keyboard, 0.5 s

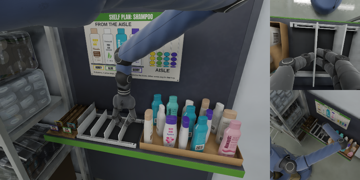R -67 539 691, -4 100 0, -97 -4 25, 0, tips 0 -10 175, 15 10 177, -15 11 177. Base. Camera 605, -1 45 90, 100 2 0

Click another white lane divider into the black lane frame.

> z3 thumb 0 -9 3 index 0 8 2 middle 0 8 2
